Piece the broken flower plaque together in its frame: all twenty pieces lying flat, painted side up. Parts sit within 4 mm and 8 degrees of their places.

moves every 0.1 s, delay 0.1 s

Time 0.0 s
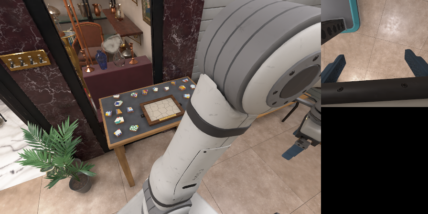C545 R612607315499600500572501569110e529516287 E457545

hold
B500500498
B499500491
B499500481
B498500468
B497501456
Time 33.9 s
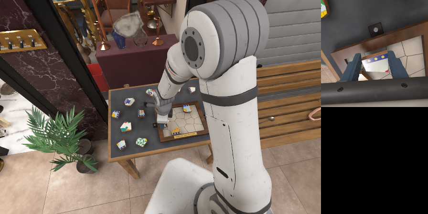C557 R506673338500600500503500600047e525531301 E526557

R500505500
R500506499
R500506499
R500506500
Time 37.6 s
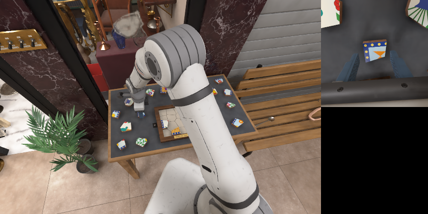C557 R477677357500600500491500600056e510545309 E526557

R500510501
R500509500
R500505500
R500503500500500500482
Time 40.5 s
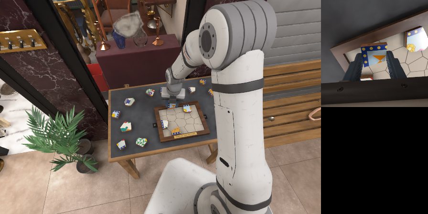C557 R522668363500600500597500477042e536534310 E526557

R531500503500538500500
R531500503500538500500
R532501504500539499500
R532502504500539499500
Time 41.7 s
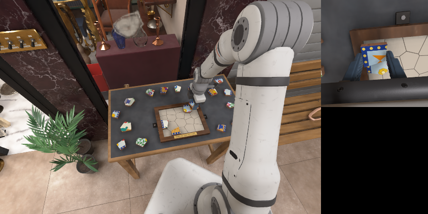C557 R549672366500600500519500402042e551535314 E526557

hold
R500501500
R499502501
R499504501
R499505500
R500506500
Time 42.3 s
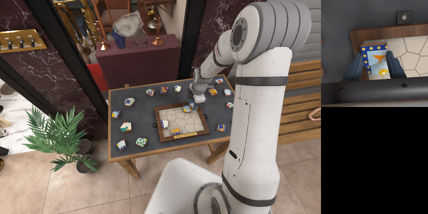C557 R549673366500600500519500402042e551537315 E526557

R500505500
R500504500
hold
hold
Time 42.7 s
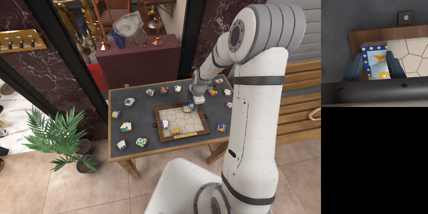C557 R549675366500600500519500402042e551538316 E526557

R500500500
hold
R500500500500500500510
R500500499500500500506
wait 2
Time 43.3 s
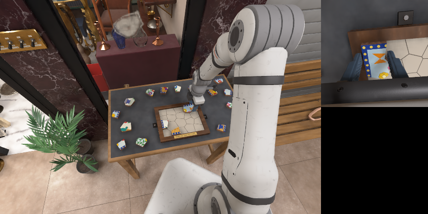C557 R549675366500600500519500402048e551538316 E526557

hold
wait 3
R500494500
R500489501500501500512
R501488505500502500500
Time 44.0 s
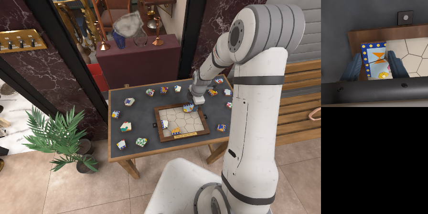C557 R549674366500600500519500402048e551536315 E526557

R501490513500503500500
R502494526500507500500
R503498539500510500500
R504504549500513500500
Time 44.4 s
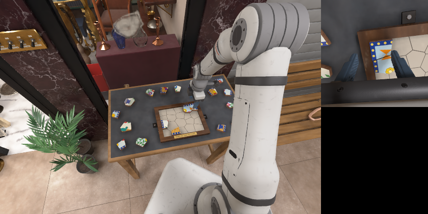C557 R549670374500600500512500401060e551539318 E526557

R504508553500514500500
R504510549500513500500
R503510541501510500500
R502509527501507500500
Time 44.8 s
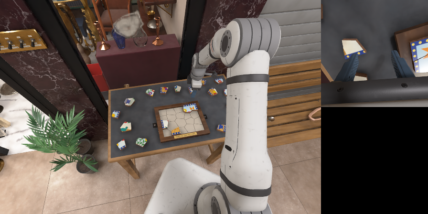C557 R551674395500600499493499400060e552552328 E526557

R501506514
R500503505
hold
hold
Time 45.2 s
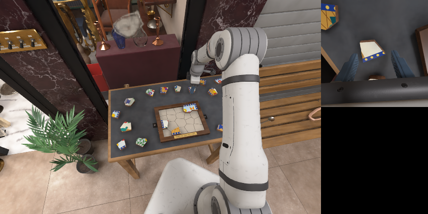C557 R551676401500600500489500401060e552555331 E526557

R500500500500501500500
hold
R500500500500500500500
hold
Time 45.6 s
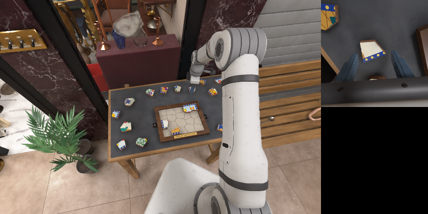C557 R551676401500600500488500401060e552556331 E526557

R500503500
R501508500
R501510501
R501509501
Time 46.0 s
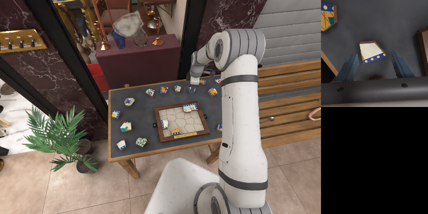C557 R551679401500600500488500401060e552557332 E526557

R500506500
R500503499500500500483
hold
R500500500
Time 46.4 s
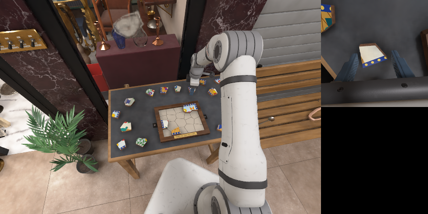C557 R551681401500600500488500401055e552558333 E526557

hold
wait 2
R500498500500500500495
R500488500
R500478499500499500500
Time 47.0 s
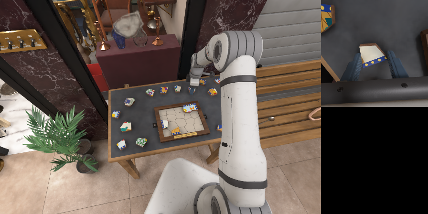C557 R551680401500600500488500401047e552557332 E526557

R500474498500497500500
R500477496500493500500
R501483490500485500500
R501488485500475500500
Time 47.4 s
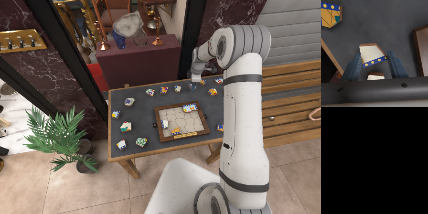C557 R552670400500600500496500400047e552551327 E526557

R502494480500467500500
R502498477499463500500
R502500476499461500500
R501500476500460500500
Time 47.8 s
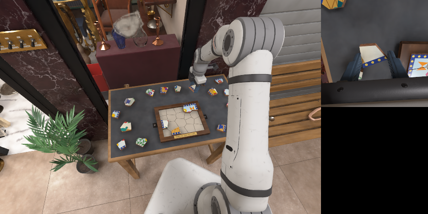C557 R552668391500600500543500410047e553545323 E526557

R502500476500460499500
R502499476500460499500
R502499476499460500500
R502500476499460500500
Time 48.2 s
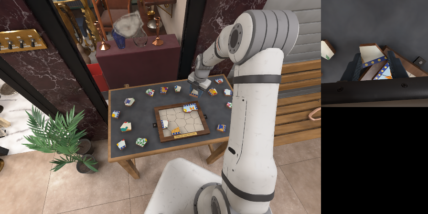C557 R553668381500600500586500448047e553539318 E526557

R502500476500460500500
R501500476500460500500
R501499476500460500500
R502499476500460499500
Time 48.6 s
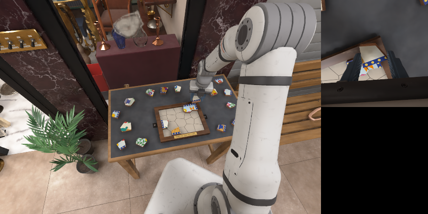C557 R554668371500600500600500504047e554535313 E526557

R502500476500460499500
R502500476499460500500
R502500476499460500500
R502500476500460500500
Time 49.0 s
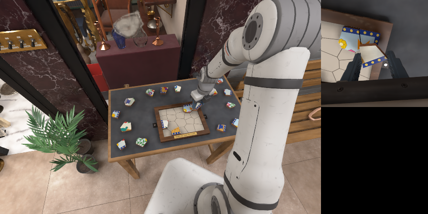C557 R555668361500600499581500558047e554531309 E526557

R501503476500460500500
R501504477500461500500
R502505479500464500500
R502505482500470499500
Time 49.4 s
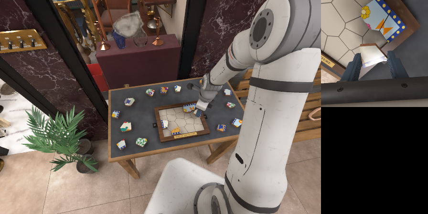C557 R556669351500600500537500593047e555529306 E526557

R501505489500481499500
R500504495500490500500
hold
R500500499500499500500
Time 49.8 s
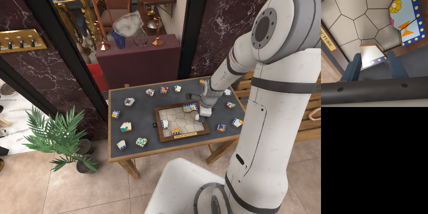C557 R556671347500600500512500599047e555529306 E526557

hold
hold
hold
R500501500499499500500
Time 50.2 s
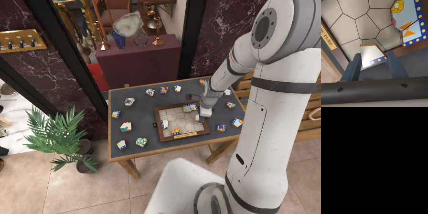C557 R556671347500600500512500599047e555529306 E526557

R500503500
R500505500499500501500
R500506500
R500506500
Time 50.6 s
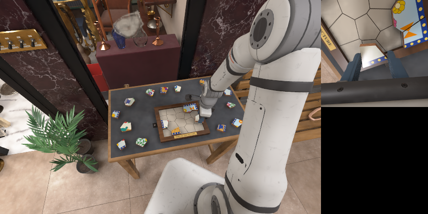C557 R556673347499600498512502599047e555530308 E526557

R500506500
R500505500
R500505500
R500505500
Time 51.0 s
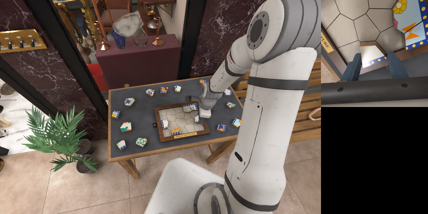C557 R556676347499600498512502599047e555532310 E526557

R500504500
R500502500
hold
hold
R500500500500500500510
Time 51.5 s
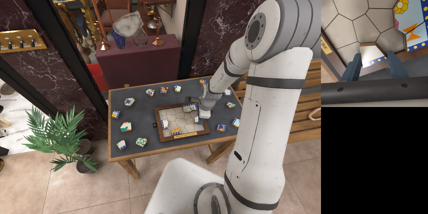C557 R556677347499600498512502599047e555533310 E526557

R500500500500500500506
hold
hold
R500498500
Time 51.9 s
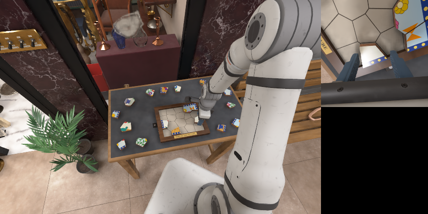C557 R556677347499600498512502599053e555533311 E526557

R500492499
R501486500500499500495
R504485505
R508488513500498500500
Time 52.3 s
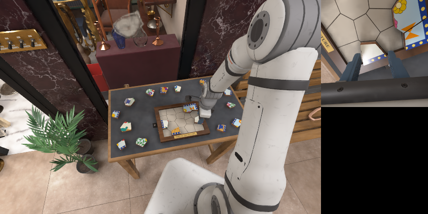C557 R556673347499600498511502599048e556530307 E526557

R515493526500495500500
R522496537500493500500
R528498545500491500500
R531499549500490499500
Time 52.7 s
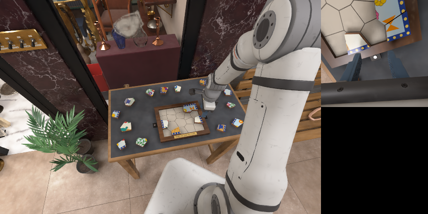C557 R563670359499600498503502600048e560534311 E526557

R532500551501490499500
R532500551501490500500
R532500551501490500500
R532500551501491500500
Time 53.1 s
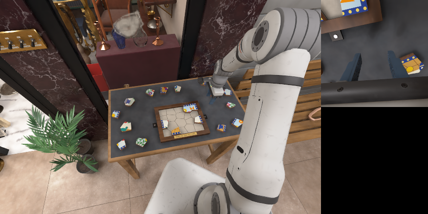C557 R577670381499600498488501599048e567544321 E526557

R531500551501491499500
R531502551501490499500
R531505551501490499500
R531508550501490500500
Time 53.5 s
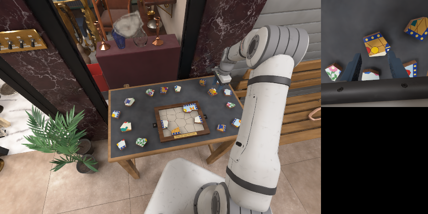C557 R589671403500600499474501597048e573560331 E526557

R527510545501491500500
R522511537501493500500
R514509523501496499500
R507506512501498499500
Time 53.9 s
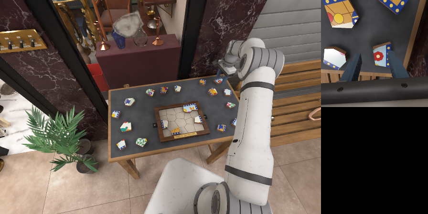C557 R600675420500600499463501593048e578579338 E526557

hold
hold
R500500500
hold
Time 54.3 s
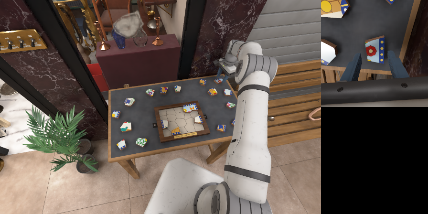C557 R601676422500600500462500593048e578581339 E526557

R500501500
R500505501
R500508501
R500509501
R500507501
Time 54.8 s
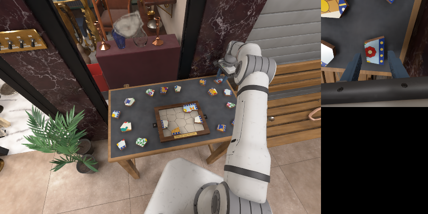C557 R601679422500600500462500593048e578583340 E526557

R499505500
R499503500500499500483
R500501500
hold
